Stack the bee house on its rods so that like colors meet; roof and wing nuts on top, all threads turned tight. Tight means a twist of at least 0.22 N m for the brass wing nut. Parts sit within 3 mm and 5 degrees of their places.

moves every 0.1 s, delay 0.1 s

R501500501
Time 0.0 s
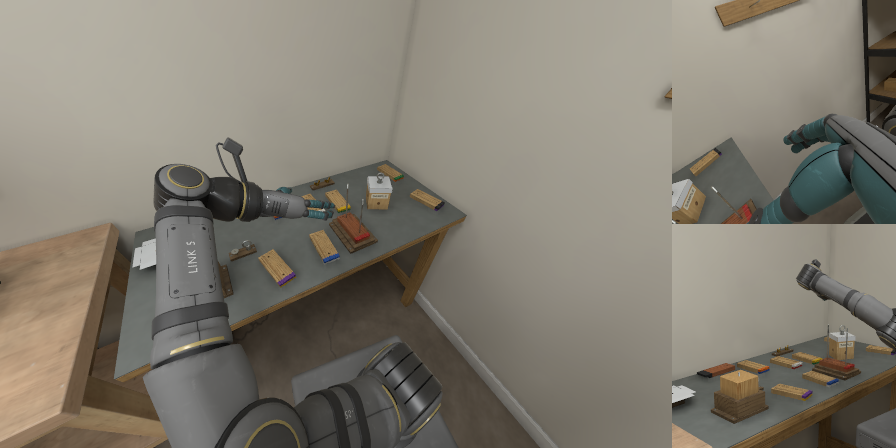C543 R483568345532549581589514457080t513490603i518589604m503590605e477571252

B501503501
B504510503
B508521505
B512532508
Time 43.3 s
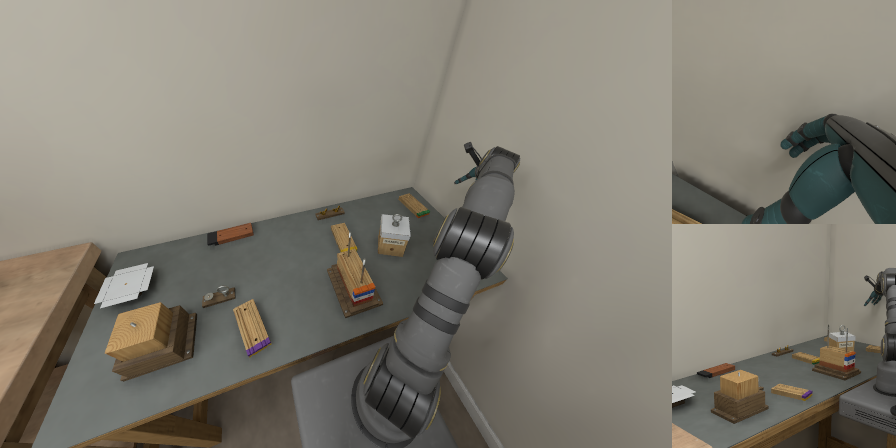C543 R605598411477579557593500537072t513497604i518581605m504582605e546560309

hold
hold
hold
R498500502
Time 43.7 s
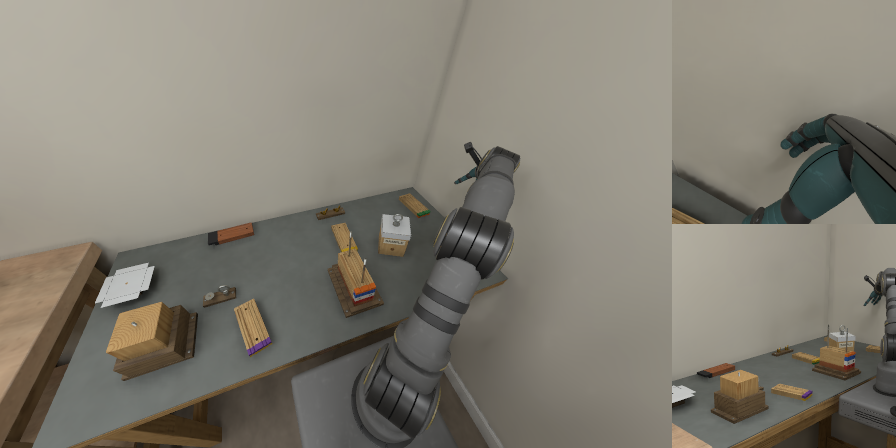C543 R605598411477579557593500537072t513497604i518581605m504582605e546560309

R491504513500499500500
R483510525500498500500
R477524533
R476539533500498500500
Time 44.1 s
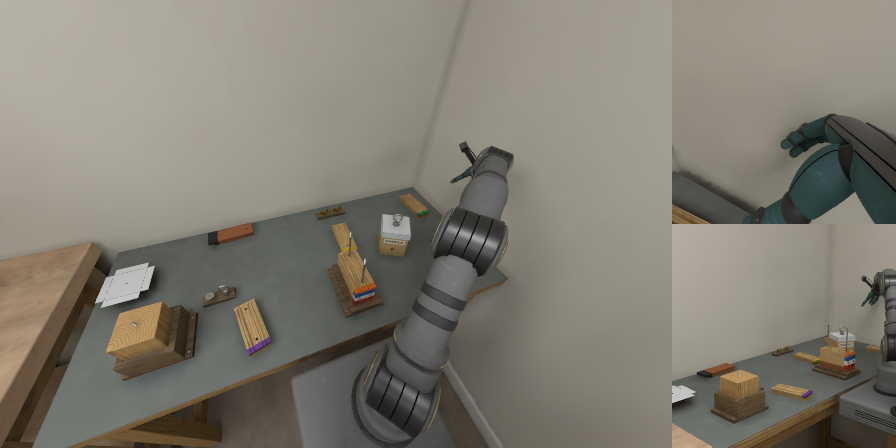C543 R601602418476579556592500539072t513497604i518581605m504582605e546563312

R476551532500498500500
R476557531500498500500
R475559531500498500500
R475560531500498499500
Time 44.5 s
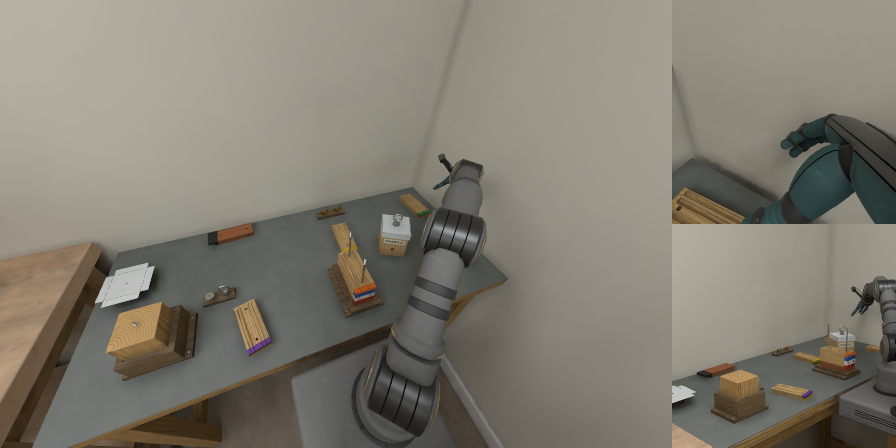C543 R593619427475579555591500540072t513497604i518581605m504582605e545569320

R476559530500498499500
R477557529500498499500
R479549525500498500500
R483539520500498500500
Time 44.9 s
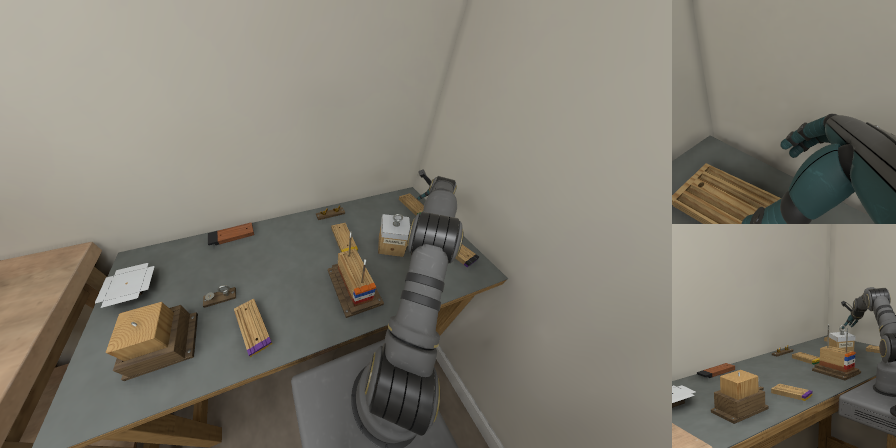C543 R586637436475580555591500543072t513497604i518581605m504582605e543579328

R489525512
hold
R498504502500500500500
hold
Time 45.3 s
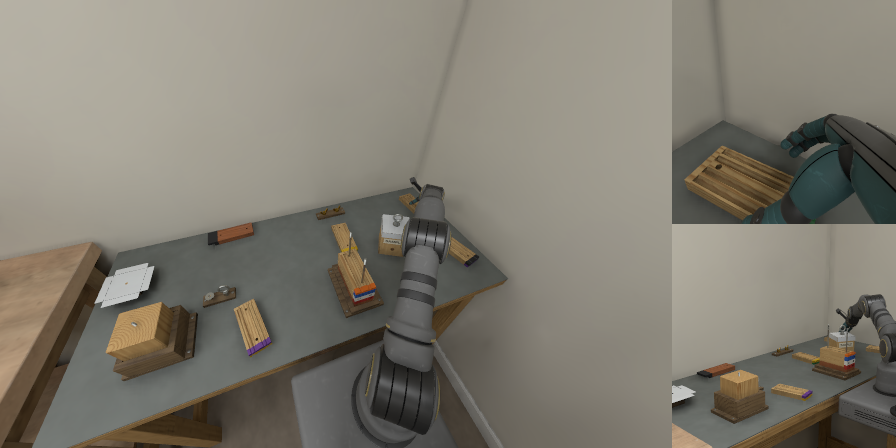C543 R584641438474580554590500543072t513497604i518581605m504582605e542584331

hold
hold
R503507497500501500500
R505515495500502500500
R506522493499503500500
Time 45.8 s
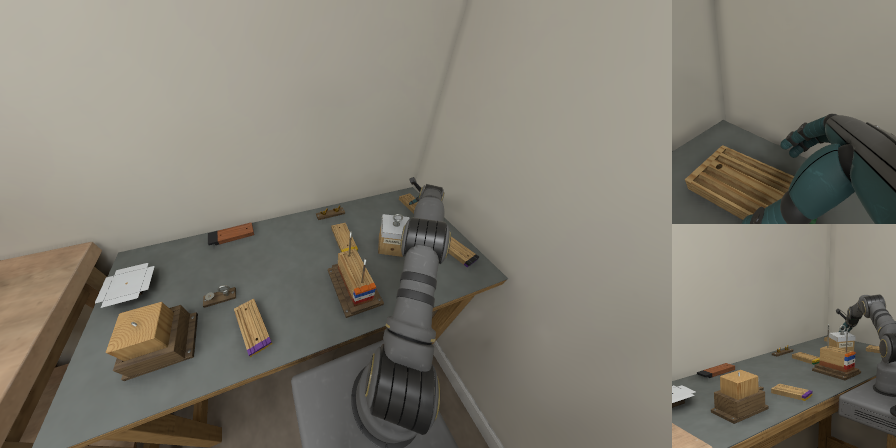C543 R585642438474580554590500543072t513497604i518581605m504582605e543584331

R504525494
R502522497
R500517499500501500500
R500510500
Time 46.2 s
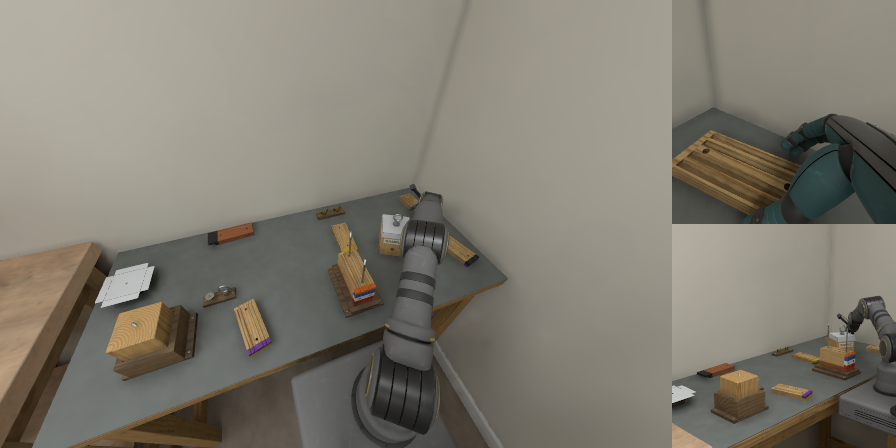C543 R586650436475580554591500541072t513497604i518581605m504582605e543587332

hold
hold
Rt500504500i500497500m500497500
Rt500510500i500492500m499491500
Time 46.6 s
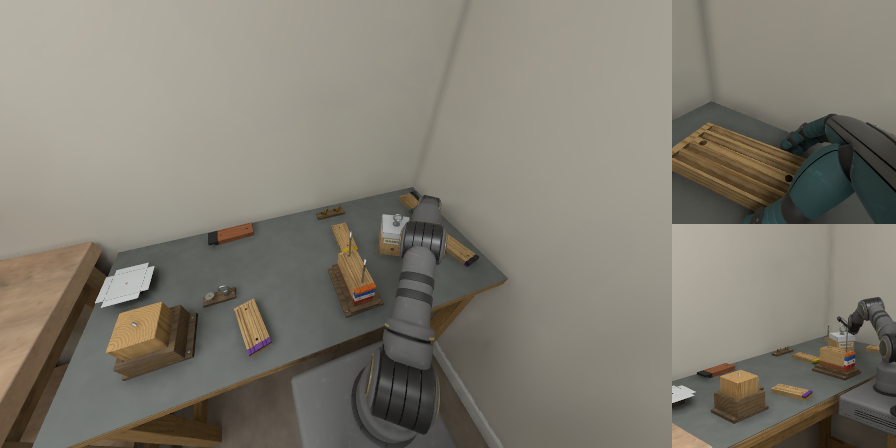C543 R586651436476580555591500540069t513499604i518580605m504581605e542587332

Rt500513500i500488500m499487500
Rt500512500i500488500m499487500
Rt500501500i500501500m499490500
Rt501514499i500493500m500498500
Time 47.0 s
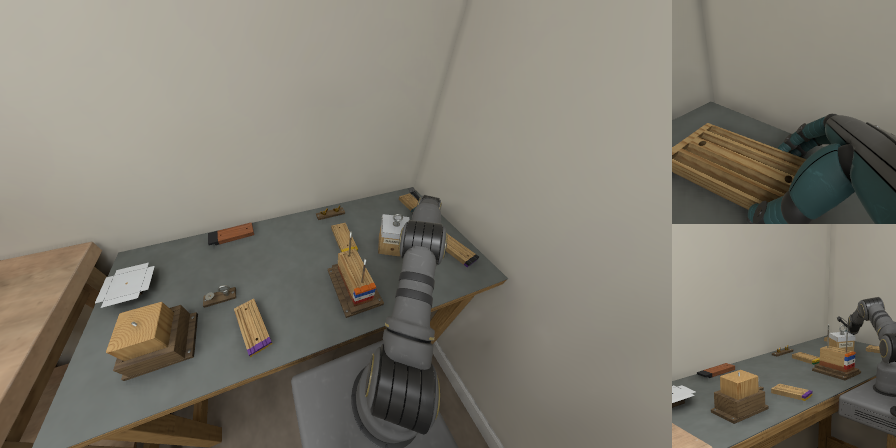C543 R586651436476580555591500540053t513506604i518573606m504573605e542587332

Rt502528496i499484499m500495500
Rt503539490i499476496m500491498
Rt503537491i499476496m500489499
Rt503538490i500473495m500487498
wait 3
R499490500
R496479499
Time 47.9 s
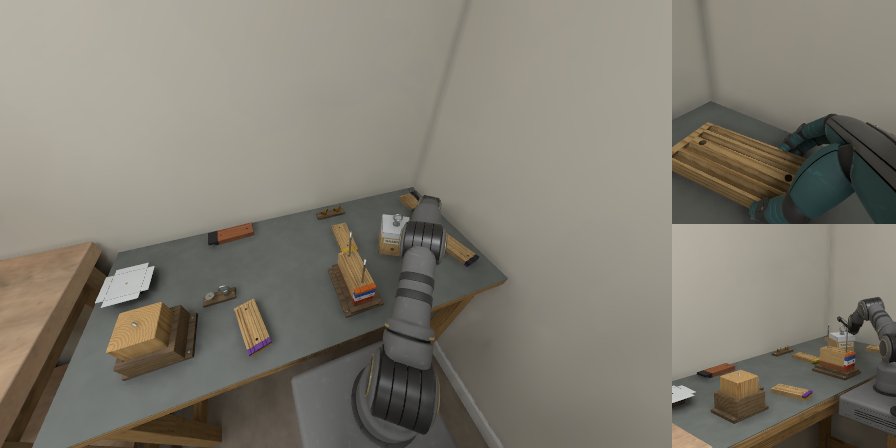C543 R586651436476580555592500540052t513508605i519572605m504573605e542587332

R488463495
R479453490500501500500
R470447485500502500500
R464444482
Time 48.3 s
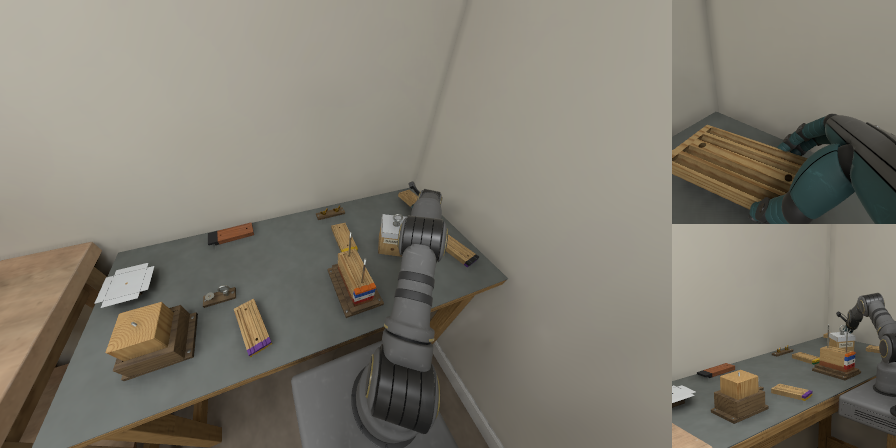C543 R581639434476580555592500540052t512508605i519572605m504573605e537577329

R461442481500502500500t504537490i498475495
R461441480500502500500
R460442480500503501500
R460442480
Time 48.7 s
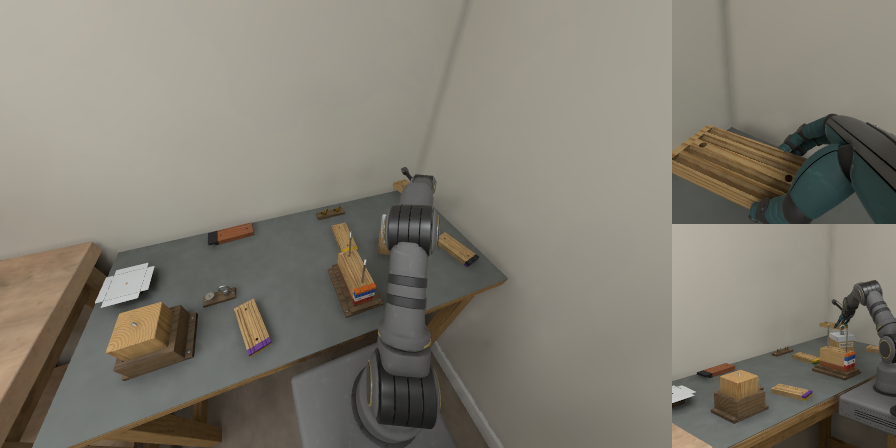C543 R569621428478580556593500538052t512508605i517572605m504573605e526565320

R460442480500503500500
R460442480t504536491i500476496
R459445480500503500500
R458450480
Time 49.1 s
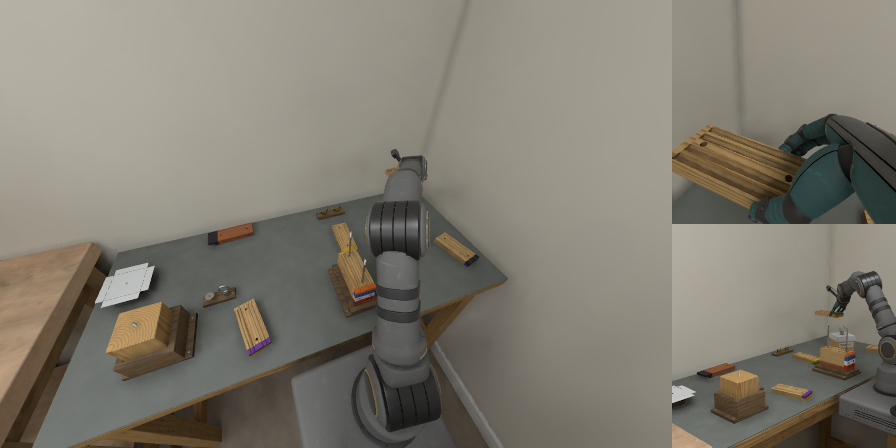C543 R558605423479580556594500535052t513508605i517572605m504573605e518557311

R460463481
R465476483500502500500t503535491m500489498
R476488488
hold
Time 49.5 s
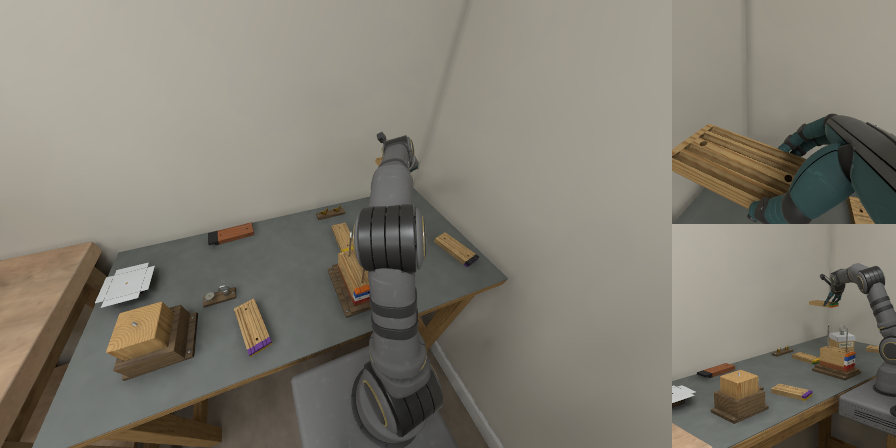C543 R546594417480580557594500533052t513508605i518572605m504572605e513553303

hold
R499500500
hold
hold
B498502500
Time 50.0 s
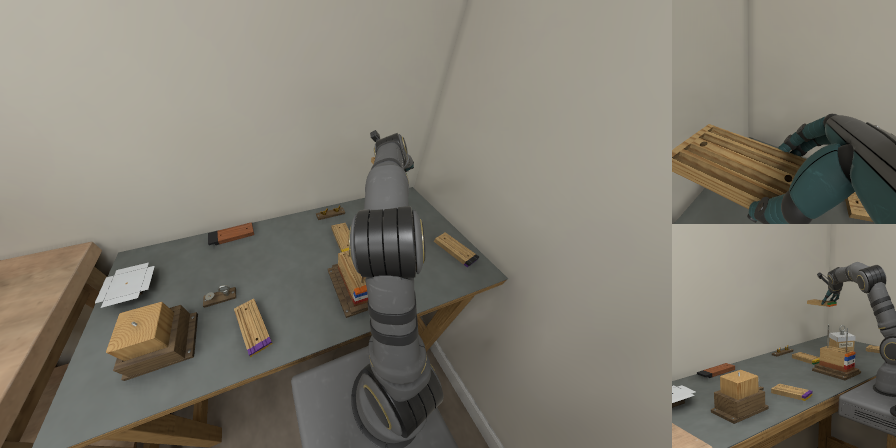C543 R544593416480580557595500533052t513508605i518572605m504572605e513552302

B491507500
B482514500
B471522500
B462529500
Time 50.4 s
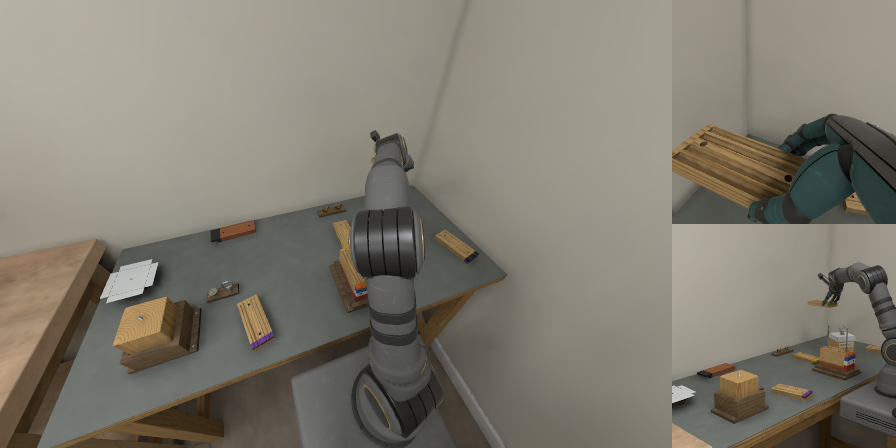C544 R544593416480580557595500533052t513508605i518572605m504572605e513552301

B455534500
B450539500
B446542500
B443543500
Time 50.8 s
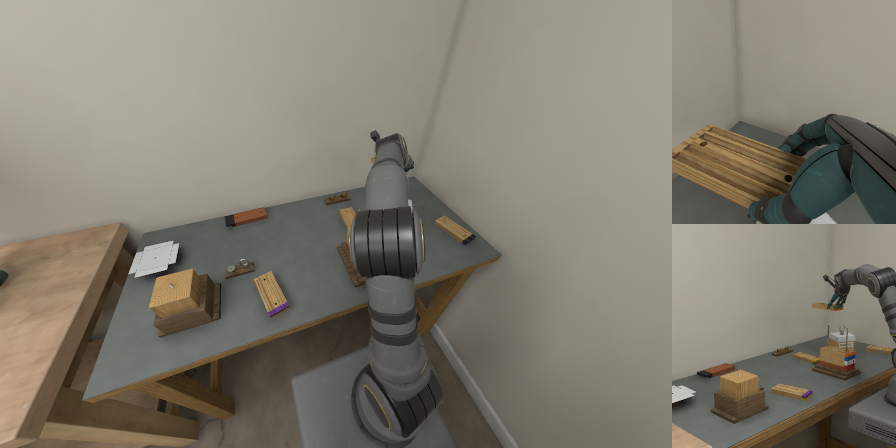C543 R544593416480580557595500533052t513508605i518572605m504572605e514552305

B443542500
Rt502535491 B446541500
B451538499
B457534499
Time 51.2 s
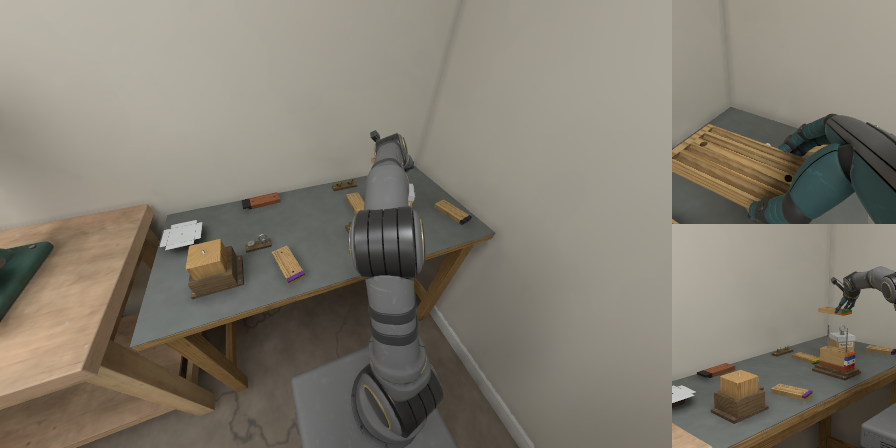C543 R544593416481580557595500533052t513508605i518572605m504573605e514552305

B464527500
B473520500
B483513500
hold
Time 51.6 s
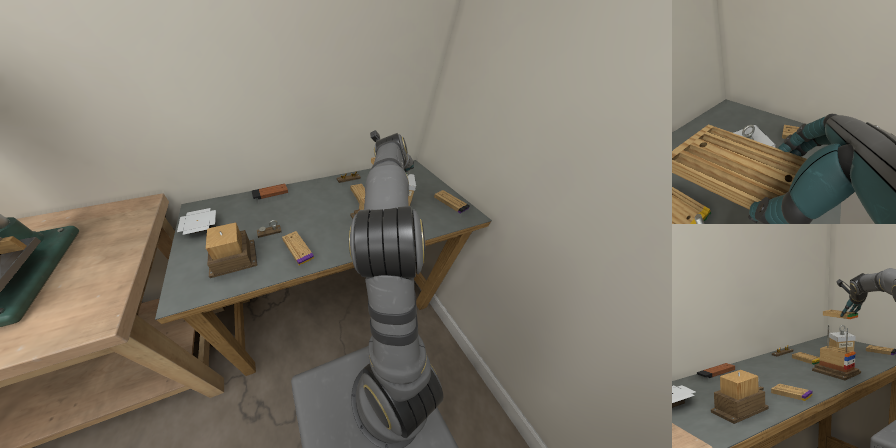C543 R544593416480580557595500533052t513508605i518572605m504573605e513552303

hold
hold
hold
hold
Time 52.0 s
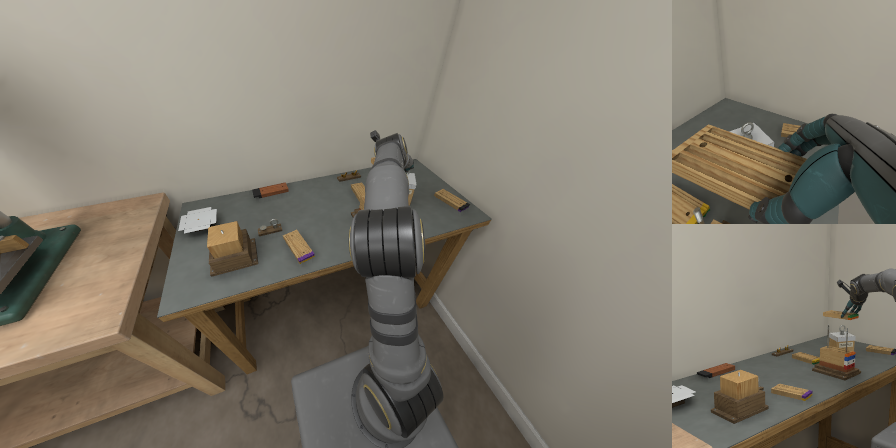C543 R544593416480580557595500533052t513508605i518572605m504573605e513552302

hold
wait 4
R494501494
R488503488501500501500
R483506483502500501500
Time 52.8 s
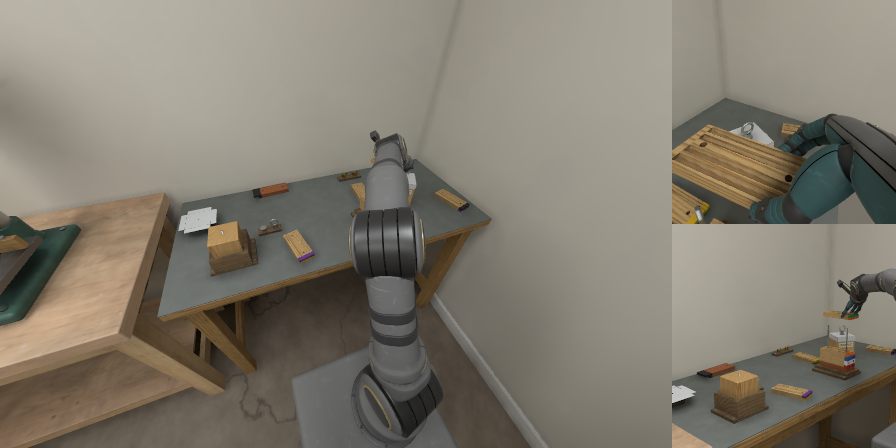C543 R542593414480579557595500533052t513508605i518572605m504573605e513552300

R481508481
R484511484
R488513489501500501500
R494514494
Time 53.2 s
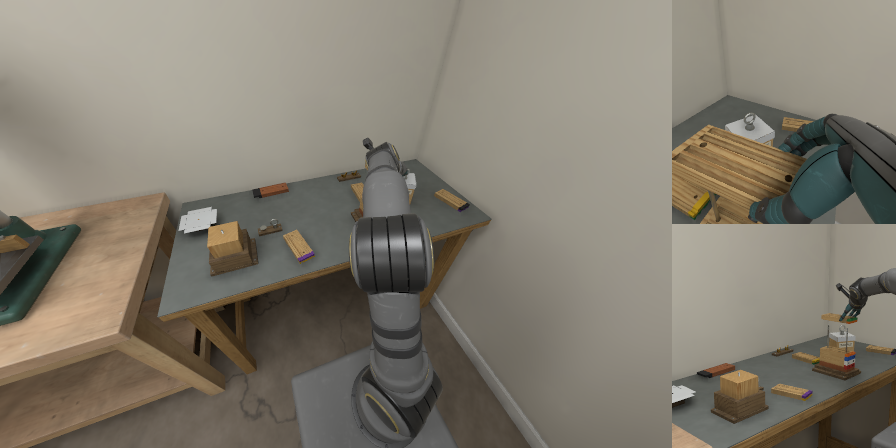C543 R537596409480578559595500533052t513508605i518572605m504573605e512549295

R497515498
R500512499
R500509500
R500506500
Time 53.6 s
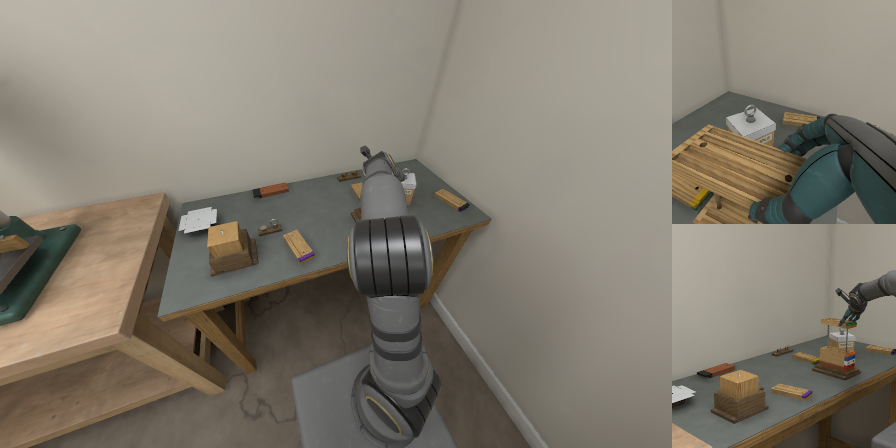C543 R537600409479578559595500533052t513508605i518572605m504573605e512550294

R500505500
R500505500
R501505500
R501505501
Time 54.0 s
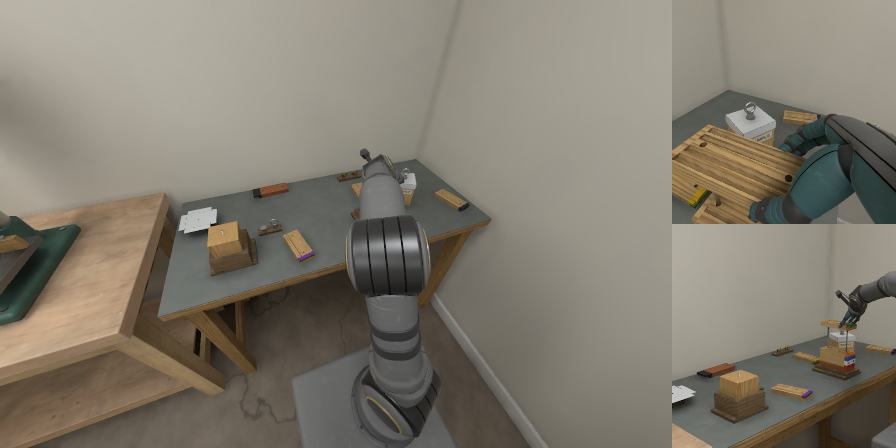C543 R536602409479578559595500533052t513508605i518572605m504573605e511550295

R501504501
R500503501
hold
hold
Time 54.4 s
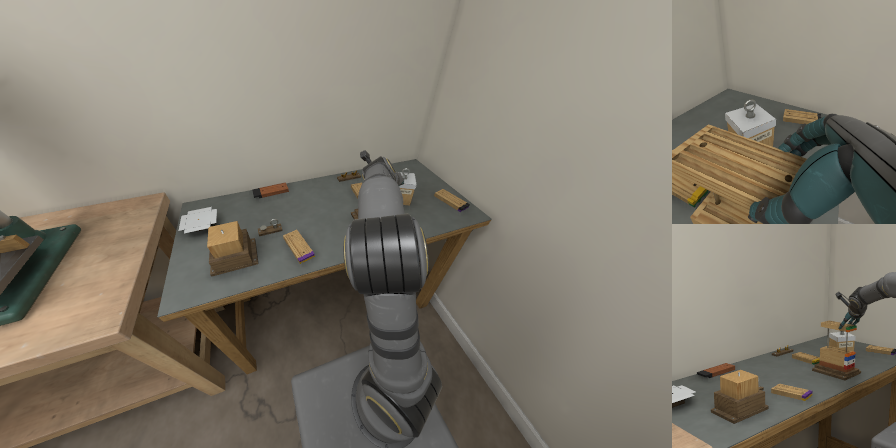C543 R536603409479578559595500533052t513508605i518572605m504573605e511550295

R500500500
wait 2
R501510500
R501521500
R500537500
